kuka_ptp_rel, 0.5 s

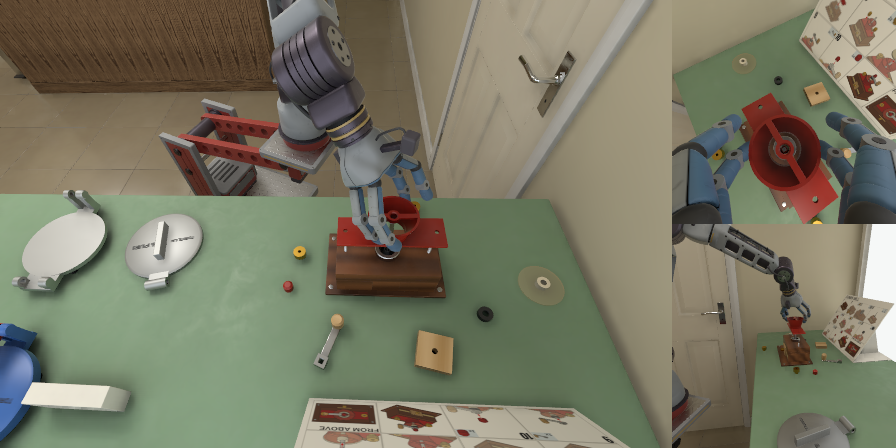R joints 52 11 105 37 44 22, 751 -395 194, 58 -7 -81, -11 -99 0, 94, tips 19 -55 147, 18 55 147, -18 43 148, -18 -42 148. Torso joints 300. Camera 808 -699 593, -29 50 -81, 89 45 -4

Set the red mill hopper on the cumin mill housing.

PTP_REL {A1 -0.01, A2 0.61, A3 1.93, A4 1.67, A5 -2.02, A6 -2.26}
GRIP(93.8)
